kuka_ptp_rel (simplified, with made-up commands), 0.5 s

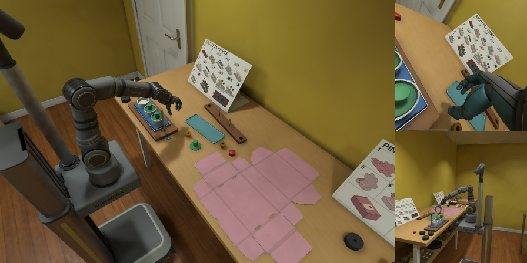R joints 12 0 21 120 10 23 -14, 476 87 1008, 1 0 -100, 97 25 1, 37, tips 12 15 104, 20 64 105, 6 65 105. Torso joints 539. Base. Camera 42 -739 1780, 41 58 -71, 82 -58 0

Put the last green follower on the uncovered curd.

PTP_REL {A1 9.61, A2 6.52, A3 -6.16, A4 -0.24, A5 10.97, A6 -4.25, A7 -16.06}
GRIP(37.6)
